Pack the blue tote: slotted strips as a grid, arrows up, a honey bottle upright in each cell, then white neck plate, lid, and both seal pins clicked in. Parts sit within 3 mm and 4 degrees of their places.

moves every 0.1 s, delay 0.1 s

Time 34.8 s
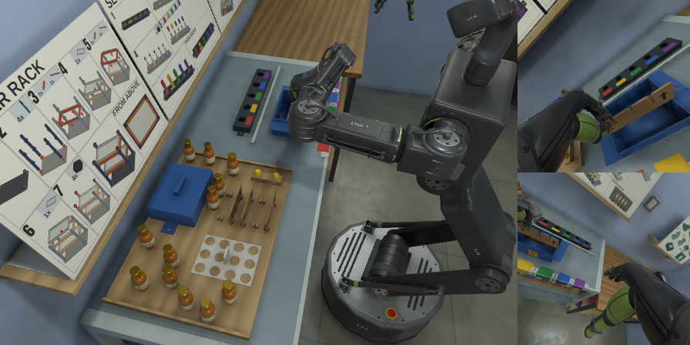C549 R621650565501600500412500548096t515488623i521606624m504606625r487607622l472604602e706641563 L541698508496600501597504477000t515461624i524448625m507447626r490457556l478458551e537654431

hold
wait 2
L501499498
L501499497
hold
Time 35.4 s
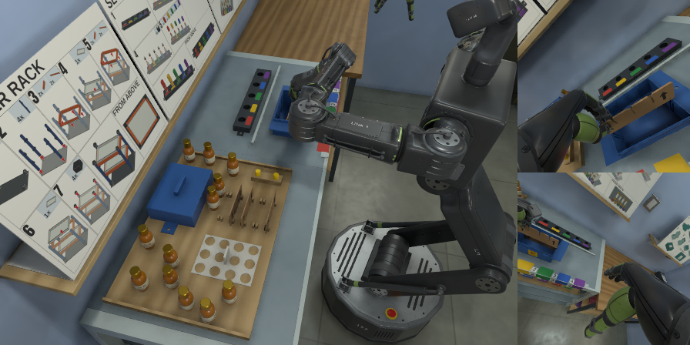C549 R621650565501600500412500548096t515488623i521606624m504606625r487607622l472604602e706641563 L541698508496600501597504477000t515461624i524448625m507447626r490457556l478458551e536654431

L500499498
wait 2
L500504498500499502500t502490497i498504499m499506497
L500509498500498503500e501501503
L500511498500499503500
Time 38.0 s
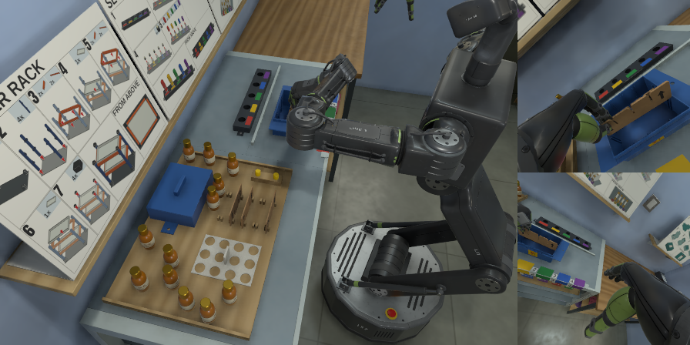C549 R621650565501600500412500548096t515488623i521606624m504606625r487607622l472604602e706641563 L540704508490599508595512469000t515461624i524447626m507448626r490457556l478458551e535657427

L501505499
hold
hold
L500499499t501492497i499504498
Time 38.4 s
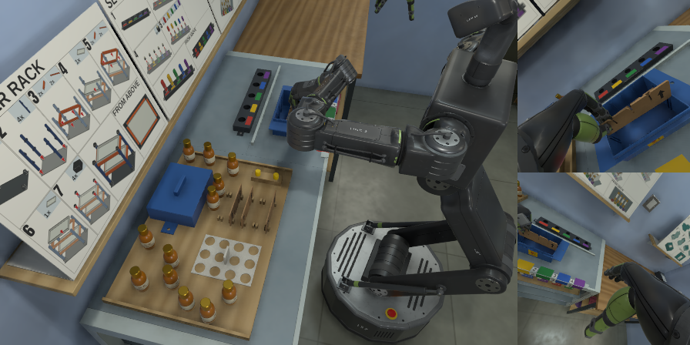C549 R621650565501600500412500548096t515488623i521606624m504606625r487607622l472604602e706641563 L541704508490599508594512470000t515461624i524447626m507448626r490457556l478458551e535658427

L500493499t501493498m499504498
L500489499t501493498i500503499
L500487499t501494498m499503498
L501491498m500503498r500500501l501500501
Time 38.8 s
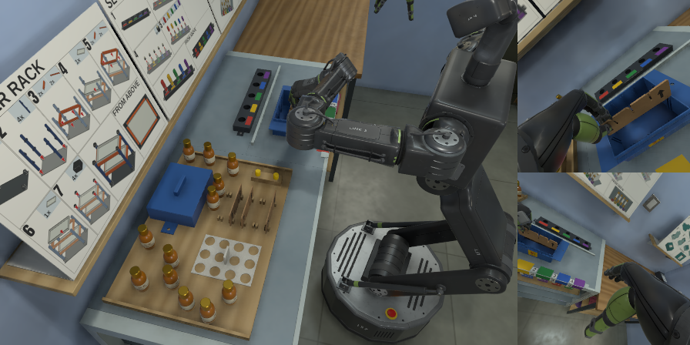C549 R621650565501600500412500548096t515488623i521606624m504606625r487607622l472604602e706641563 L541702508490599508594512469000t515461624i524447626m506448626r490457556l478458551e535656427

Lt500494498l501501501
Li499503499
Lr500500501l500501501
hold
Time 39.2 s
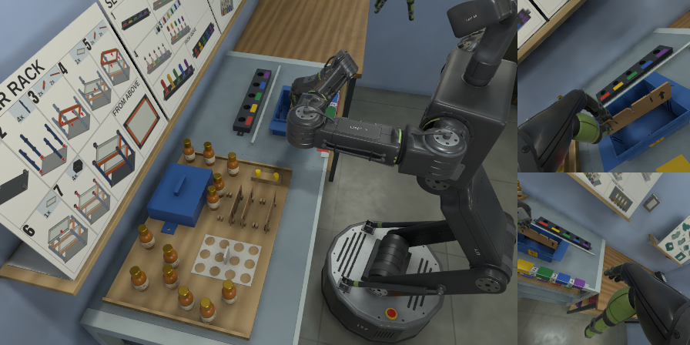C549 R621650565501600500412500548096t515488623i521606624m504606625r487607622l472604602e706641563 L541700508490599508594512469000t515461624i524447626m506447625r490458558l478459552e535655427

Lt500495499m500503499
hold
hold
hold
L500499499499497499500
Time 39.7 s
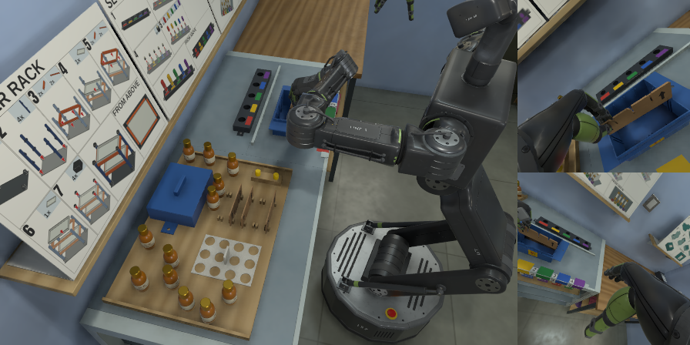C549 R621650565501600500412500548096t515488623i521606624m504606625r487607622l472604602e706641563 L541700508490599508595512469000t515462625i524447626m507447626r490458558l478459553e535656427

L500500499498495499500e502498507
L500504499499496499500
L500507498
L500505498
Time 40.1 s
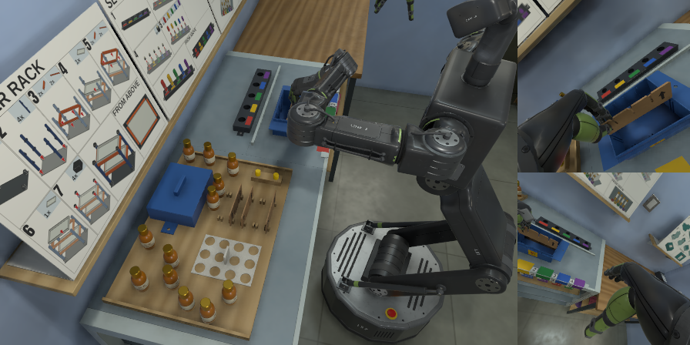C549 R621650565501600500412500548096t515488623i521606624m504606625r487607622l472604602e706641563 L541701508491599506596510474000t515462625i524447626m507447626r490458558l478459553e536655428

hold
hold
L501499499
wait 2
L501500499499499500500
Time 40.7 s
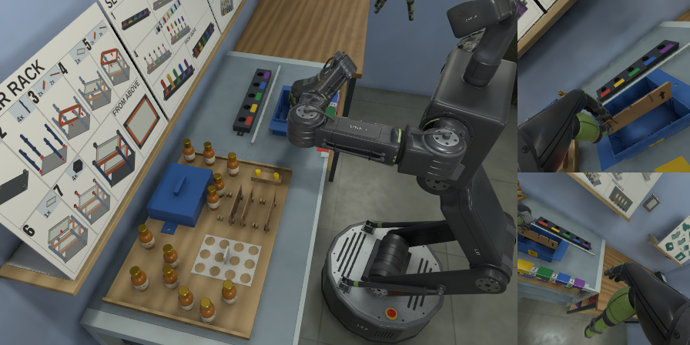C549 R621650565501600500412500548096t515488623i521606624m504606625r487607622l472604602e706641563 L541703508491599506596510474000t515462625i524447626m507447626r490458558l478459553e536656428

L501500499498499499500
L501502499498499499500
L500504499
L500506499
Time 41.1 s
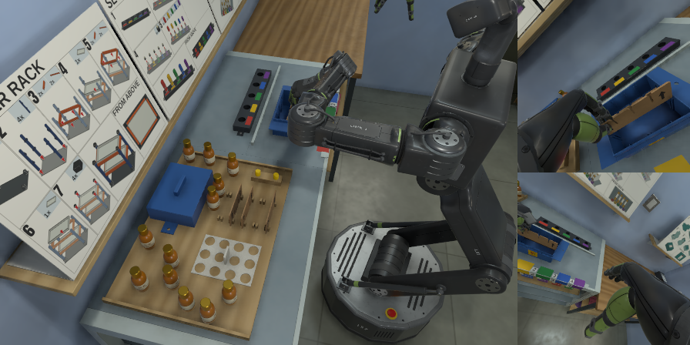C549 R621650565501600500412500548096t515488623i521606624m504606625r487607622l472604602e706641563 L541704508492600503597508475000t515462625i524447626m507447626r490458558l478459553e536657430

L500505499
L501503499
hold
hold
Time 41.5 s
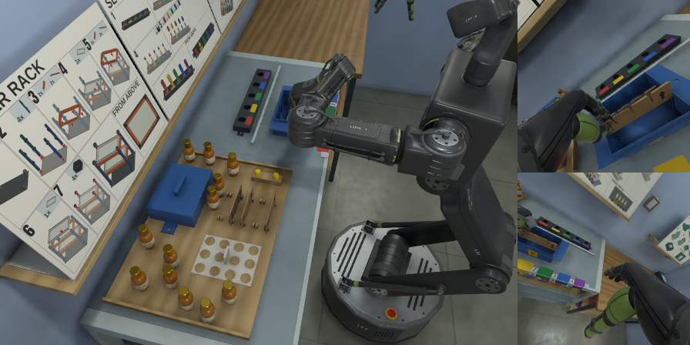C549 R621650565501600500412500548096t515488623i521606624m504606625r487607622l472604602e706641563 L541706508492600503597508475000t515462625i524447626m507447626r490458558l478459553e536658430

hold
L500504498t501490496i499504498m499505497r500501501l501500501
L500509498501500501500t502486494i498506497m499507496r500500499l501500500
L500515498l500499499e501506501
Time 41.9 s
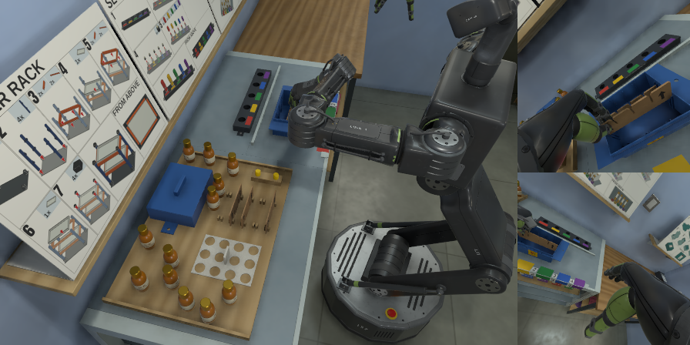C549 R621650565501600500412500548096t515488623i521606624m504606625r487607622l472604602e706641563 L541707508492600503597508475000t515461624i524447626m506447626r490458558l478459553e536658430

L500519499t502486495i498507498r500499498e501507501
L500521499l500499499e502509503
L500522499l500500499
L501517499
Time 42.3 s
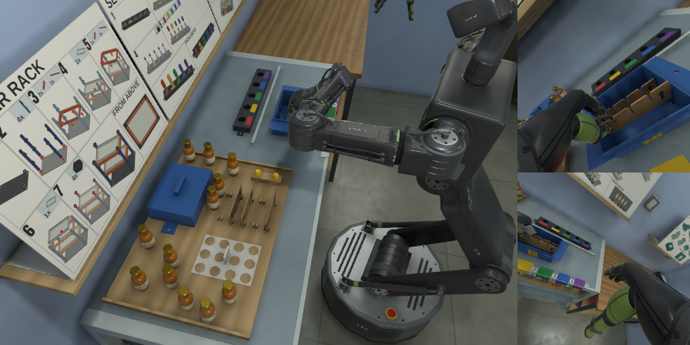C549 R621650565501600500412500548096t515488623i521606624m504606625r487607622l472604602e706641563 L541715508491600504596509475000t515461624i524447626m506448625r490457557l478458552e537662430

L501510498
L500505498
hold
hold
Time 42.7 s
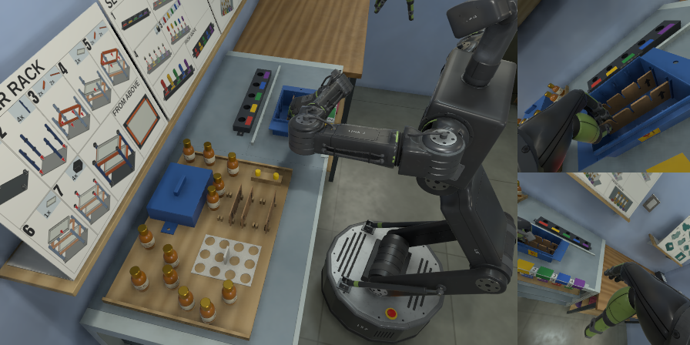C549 R621650565501600500412500548096t515488623i521606624m504606625r487607622l472604602e706641563 L541720508491600504596509475000t515461624i524447626m506448625r490457557l478459551e537665430

L501499499
Lt501490497i499505498m500505498r500500499
Lt500496499i500502499m500502499r500500499
Lt500501500i500499500m500499500r500500501
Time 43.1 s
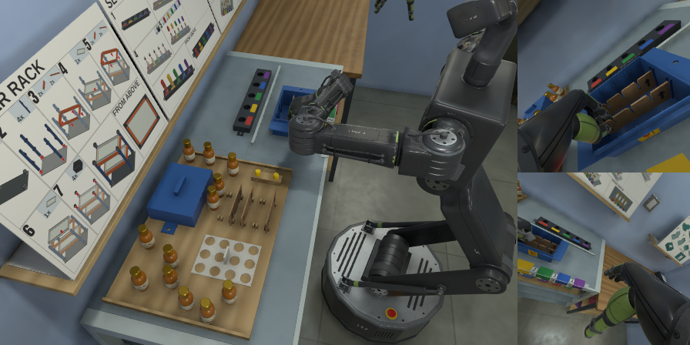C549 R621650565501600500412500548096t515488623i521606624m504606625r487607622l472604602e706641563 L541720508491600504596509475000t515461624i524447626m506448625r490457556l478459551e537665430

Lt500503500i500497500m500497500r500500501
Lt500505500i500495500m500495500
Lt500506500i500491500m500493500r500500503l501501504
Lt500503500i500494500m500495500r500500504l500501503
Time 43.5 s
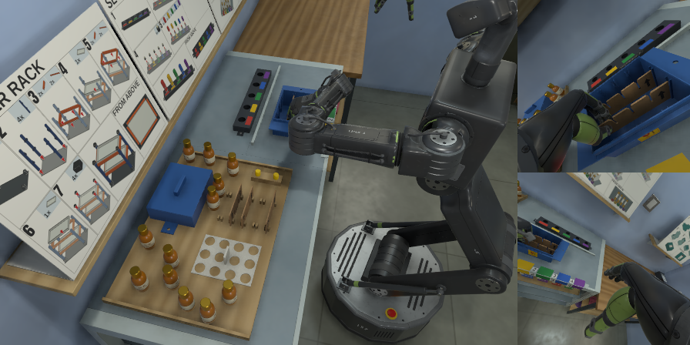C549 R621650565501600500412500548096t515488623i521606624m504606625r487607622l472604602e706641563 L541720508491600504596509475008t515466624i524442626m506442625r490457557l478459552e537665430

Li500497500r500500504l501502506
L500497499r500503504l500500503
L500487499i500501500r500503504l500500503
L500474498t500501500i499500500m500499500r500502503l500500502
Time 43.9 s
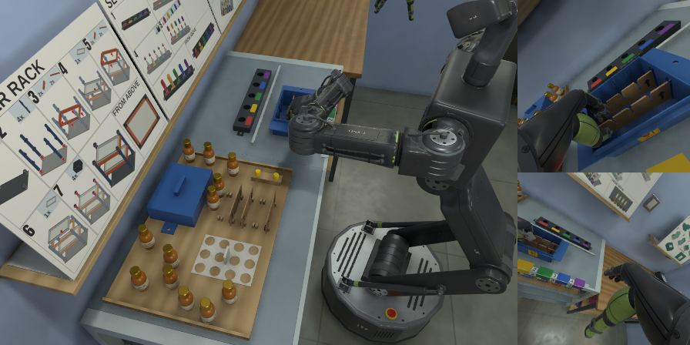C549 R621650565501600500412500548096t515488623i521606624m504606625r487607622l472604602e706641563 L541718508491600504596509475012t515467624i524439626m506440625r490460563l478460557e537664430

L500464497r500500502
L498460494r500500502e497476497
L494459482l501500501
L490462469r500500501
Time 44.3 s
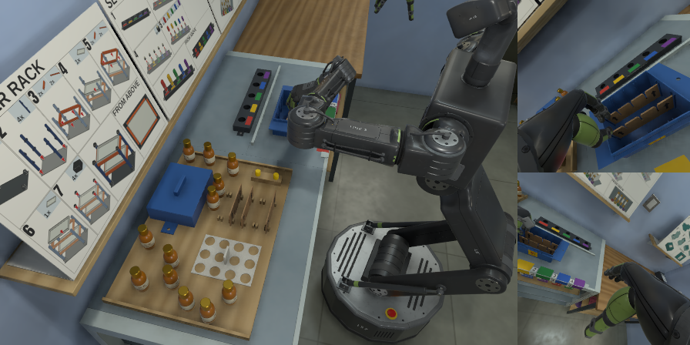C549 R621650565501600500412500548096t515488623i521606624m504606625r487607622l472604602e706641563 L540705506491600504596510475014t515468624i523439626m506439625r490460565l478460558e536658429

L487475457i501500500
L484487450499500501500
L483496447l500501501e493496447
L484499448e497497445
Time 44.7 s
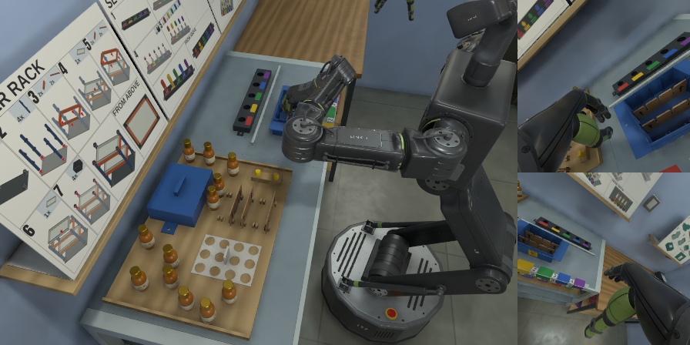C549 R621650565501600500412500548096t515488623i521606624m504606625r487607622l472604602e706641563 L534696488491599504596510475014t515468624i524439626m506439625r490460566l479460559e532653412

L484500448e502499444
L484500447e507501442
L484500446e512502439
L484500446500499501500e517503438
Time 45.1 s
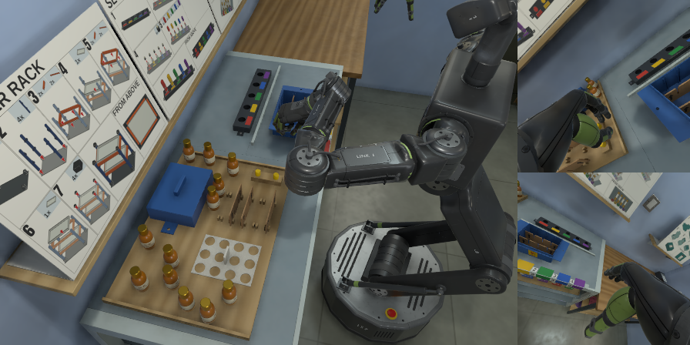C549 R621650565501600500412500548096t515488623i521606624m504606625r487607622l472604602e706641563 L527696465491600503596510475014t515468624i524439626m506439625r490460566l479461560e532652387

L485500447e523501441
L486499447
L486499447
L487500447
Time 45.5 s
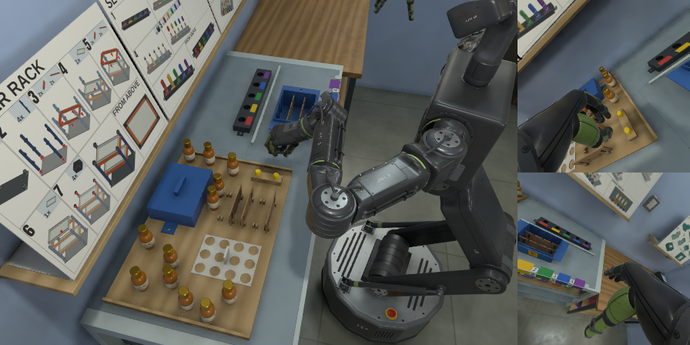C549 R621650565501600500412500548096t515488623i521606624m504606625r487607622l472604602e706641563 L521696442490599503597510476014t515468624i524439626m506439625r490460566l479461560e542653360

L488500447
L489501448499500501500
L491507453
L493513462
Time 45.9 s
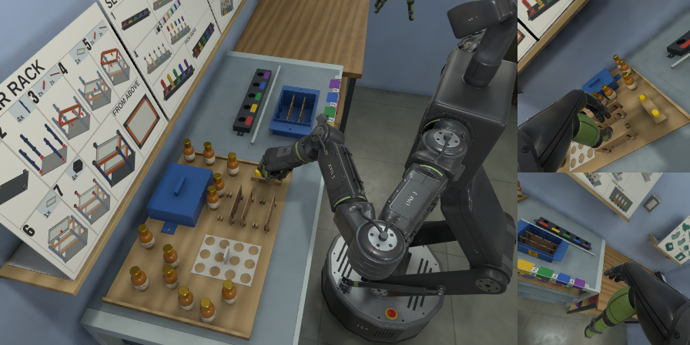C549 R621649565501600500412500548096t515488623i521606624m504606625r487607622l472604602e706641563 L516697420490599503596511476014t515468624i524439626m506439625r490460566l479461560e561654339

L496517478
L498517493
L499511500
L499504501
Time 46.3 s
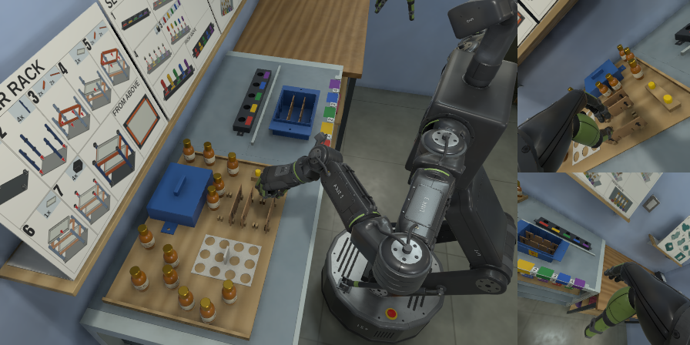C549 R621649565501600500412500548096t515488623i521606624m504606625r487607622l472604602e706641563 L515704412490599503596511476014t515468624i524439626m506439625r490460566l479461560e571654332

hold
L500500500
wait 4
L500500502
hold
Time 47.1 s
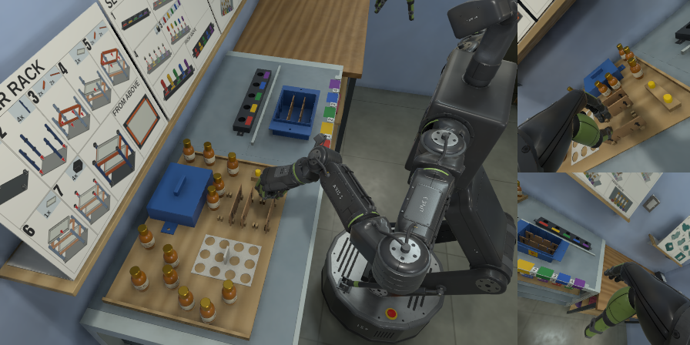C549 R621649565501600500412500548096t515488623i521606624m504606625r487607622l472604602e706641563 L515705412490599503596511476014t515468624i524439626m506439625r490460566l479461560e571654332

hold
hold
L500510501500499500500
L500520502
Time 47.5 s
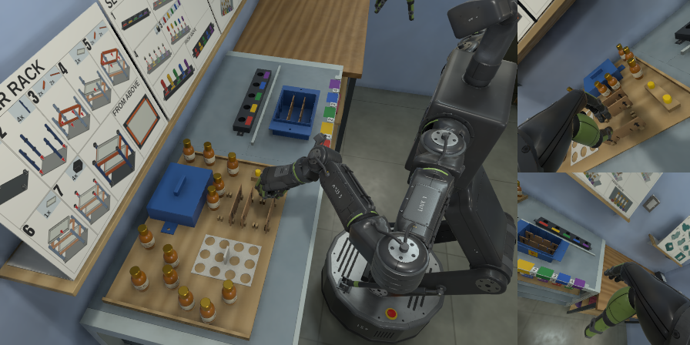C549 R621649565501600500412500548096t515488623i521606624m504606625r487607622l472604602e706641563 L515705412490599503596511476014t515468624i524439626m506439625r490460566l479461560e571654333

L500524501
L500523500
L500522500
L500519500
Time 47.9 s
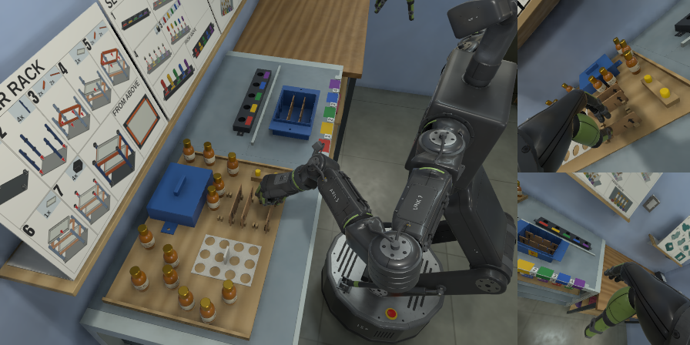C549 R621650565501600500412500548096t515488623i521606624m504606625r487607622l472604602e706641563 L515714413490599502597511477014t515468624i524439626m506439625r490460566l479461560e569655334

L500511500
hold
hold
Lt500496501i500506500m500505500
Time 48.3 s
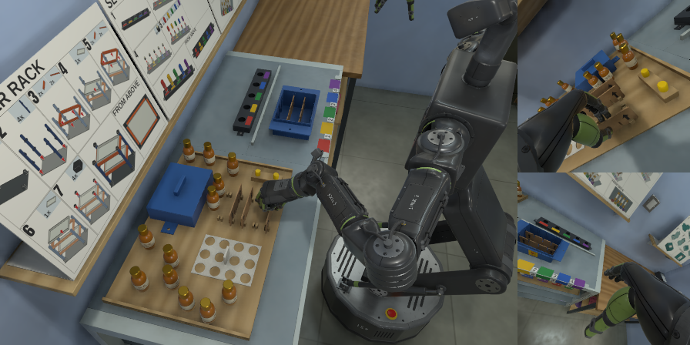C549 R621649565501600500412500548096t515488623i521606624m504606625r487607622l472604602e706641563 L515720413489599502597511477014t515468624i524439626m506439625r490460566l479461560e568656335

hold
Lt500495500i499507500m500505500
Lt500493499i499507499m500506499
Lt500493500m500506500
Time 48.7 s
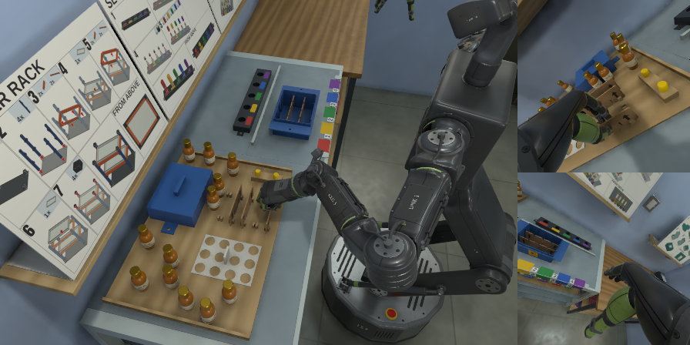C549 R621649565501600500412500548096t515488623i521606624m504606625r487607622l472604602e706641563 L515720413489599502597511477004t515464625i524445626m506444626r490460566l479461560e568656335

Lt500496500i500502500
Lt500496498i499503499m500500499l500500499
Lt501491496i499505498m499502497r500499498l501499498
Lt501488495i498507497m499504497r500500497l501500497
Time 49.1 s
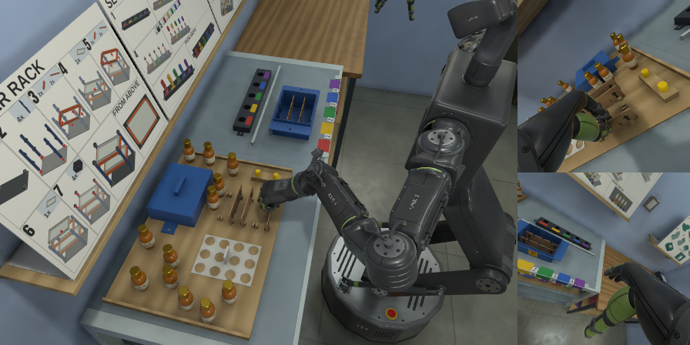C549 R621650565501600500412500548096t515488623i521606624m504606625r487607622l472604602e706641563 L515719413489599502597511477000t515462625i524447626m506446625r490460566l479461559e568656335

L500498500t501490496r500500497l501499497
L500487500500501500500t501491497i499506498r500500497
L499473500500503500500t501492497r500500497l501500498
L499459500500509499500t501492498i499505498m500502499r500500497l500500498
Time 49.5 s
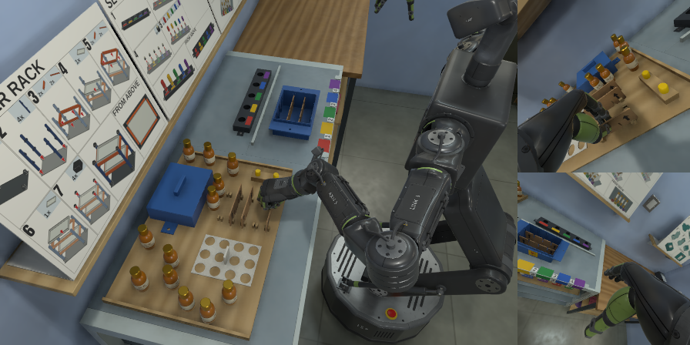C549 R621650565501600500412500548096t515488623i521606624m504606625r487607622l472604602e706641563 L515714413489599503596511475000t515461624i524448626m506447625r490460562l479460556e569655334

L500451501499515499500t501493498r500500497l500500498
L501453506499519500500i499504499l500500498
L503461513500520500500r500499498l500499498
L505471526500520499500t501493498
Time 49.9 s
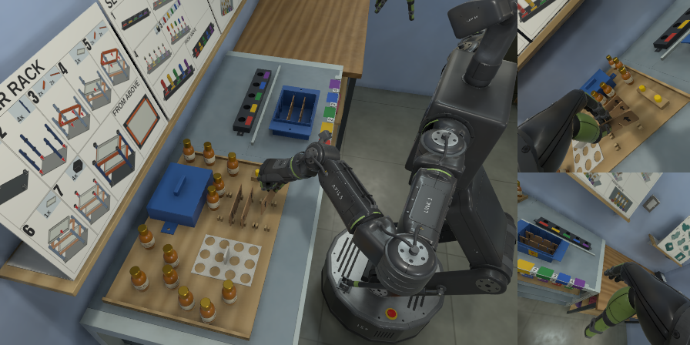C549 R621649565501600500412500548096t515488623i521606624m504606625r487607622l472604602e706641563 L516697415491600504589510455000t515462624i524448626m506446625r490460559l479460554e573653331

L508481538499519499500r499498499
L510490547499518500500
Re500501500 L512496552500518500500e463496529
L513499554500519499500
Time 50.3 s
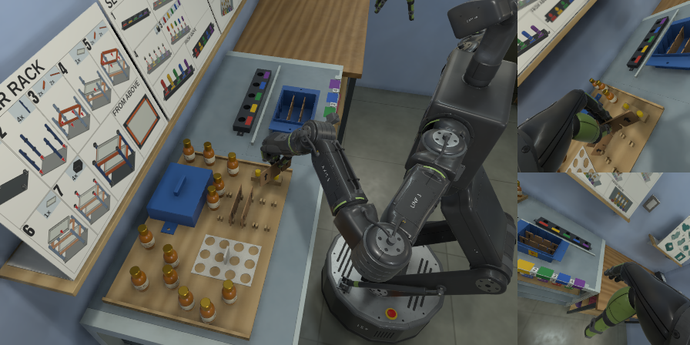C549 R621649565501600500412500548096t515488623i521606624m504606625r487607622l472604602e706641563 L519690432493600505573509432000t515462624i524448626m506446625r490458558l479459553e563654338

L512498554500519499500t501494498l500500501
L513500554500518499500
L513500554500518500500
L513499554500519500500e472496545
